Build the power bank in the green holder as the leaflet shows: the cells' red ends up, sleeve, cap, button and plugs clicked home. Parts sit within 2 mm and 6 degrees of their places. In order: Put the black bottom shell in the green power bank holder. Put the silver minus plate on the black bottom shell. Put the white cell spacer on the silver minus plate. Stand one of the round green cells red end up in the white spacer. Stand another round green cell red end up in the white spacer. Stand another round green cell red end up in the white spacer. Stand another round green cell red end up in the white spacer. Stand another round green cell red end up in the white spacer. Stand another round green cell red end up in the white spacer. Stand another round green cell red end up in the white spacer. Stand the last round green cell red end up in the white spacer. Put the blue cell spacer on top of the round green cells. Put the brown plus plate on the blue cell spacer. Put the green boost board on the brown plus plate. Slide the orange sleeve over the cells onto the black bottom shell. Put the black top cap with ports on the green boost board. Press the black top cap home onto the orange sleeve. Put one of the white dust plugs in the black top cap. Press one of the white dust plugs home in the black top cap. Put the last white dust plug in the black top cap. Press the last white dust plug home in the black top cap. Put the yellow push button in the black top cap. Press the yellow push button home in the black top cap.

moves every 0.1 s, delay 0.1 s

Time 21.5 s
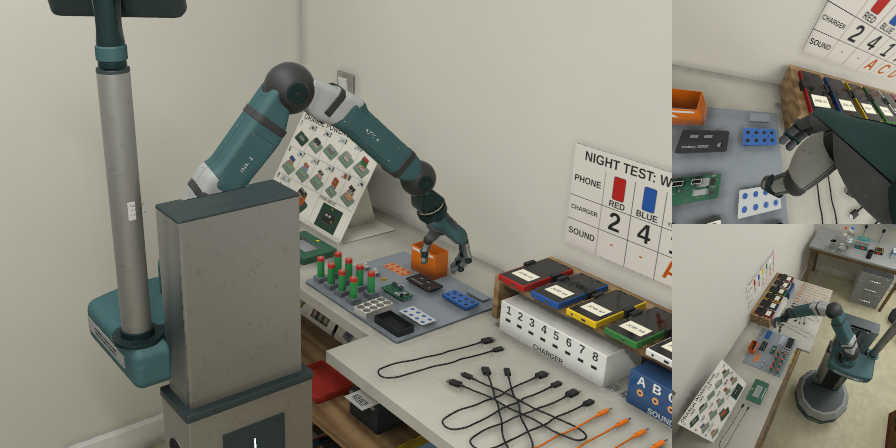C523 R559707702479595523598522499053t515513624i521581625m504581625e477597660

R504502505506504493500
R502501503504502496500
R500501501
hold
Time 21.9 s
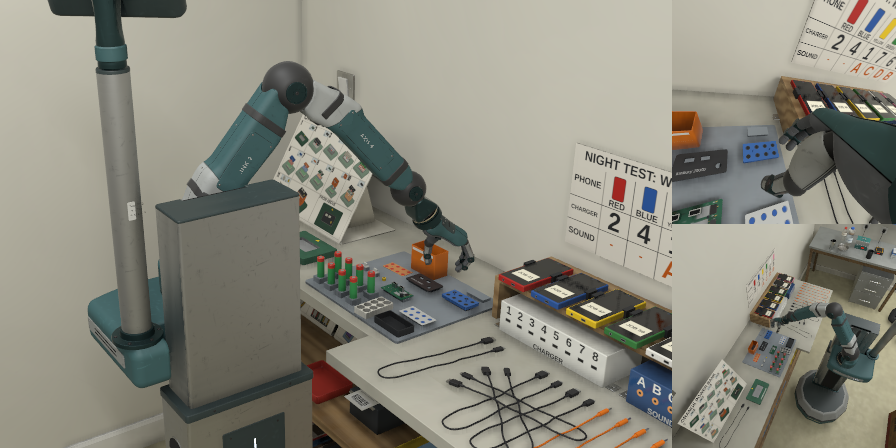C523 R561708705491594533599512494053t515513624i521581625m504581625e476597660

R500500500500500500500
hold
Rt500497500i499504501m500496498
Rt500490501i498512501m500482489
Rt500481500i496518500m501469472
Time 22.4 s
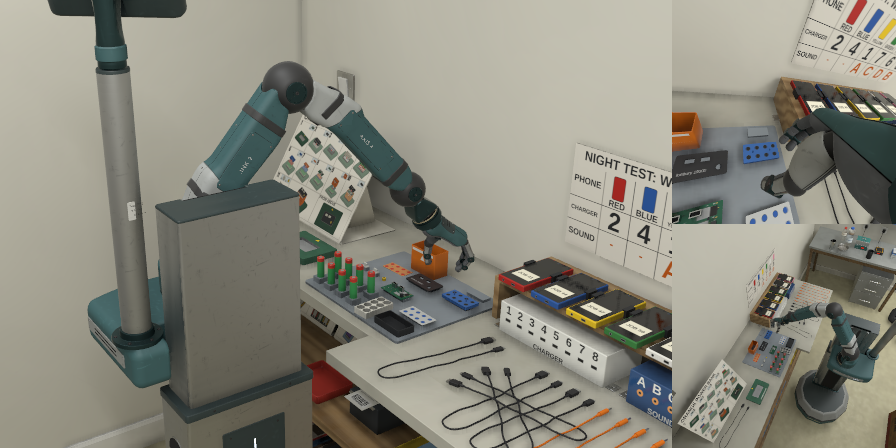C523 R561708705491594533599511494055t515511625i521584626m504578624e477597660

Rt500479498i495517498m502469458
Ri496513497m502483464
Rt500492498m501494478
hold
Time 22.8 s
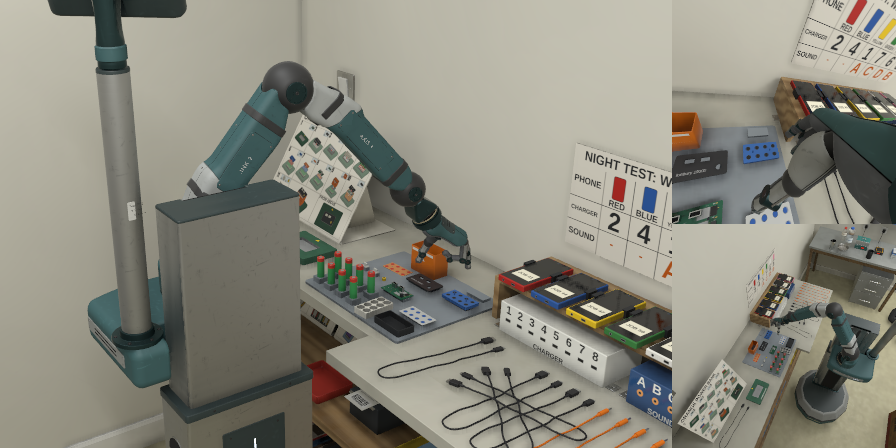C523 R561708705491594533599511494069t515490623i515604624m506545580e477597660

Ri500501500m500499496
hold
Rm500500499
R499501499t500511502i500494502
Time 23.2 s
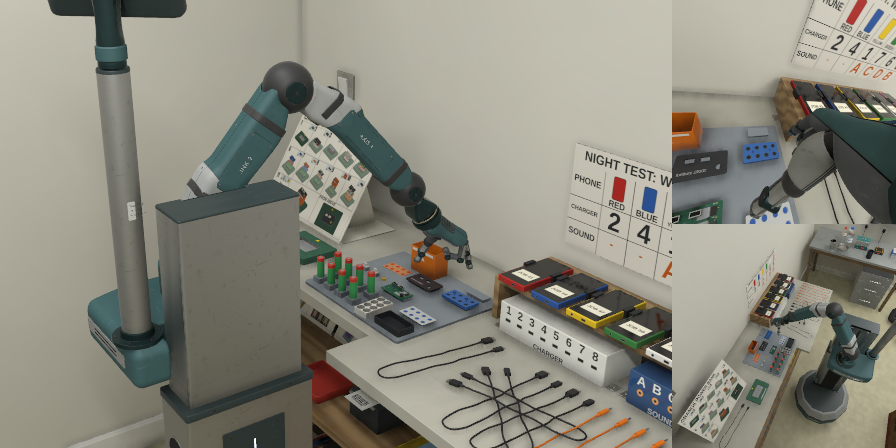C523 R561708705491594533599511494072t515488623i515606624m506544574e477597660

R494504496498496498500t500518502i500488502
R488507492495492497500t500516501i500489501
R482510489492488496500t500511500i500488500
R479512487491486495500t500510500i500490500
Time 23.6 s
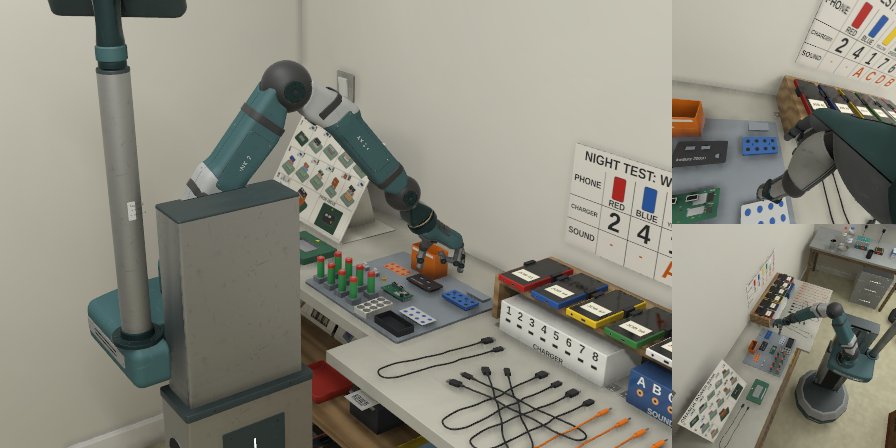C523 R557710702492596527600508502049t515504625i515594626m506544574e476597660

R478513487491485495500t500507500i500489500
R478514487490485495500t500506500i500497500
R478514486490485495500t500502500i500497500
R477513486490485495500t500502500i500497500
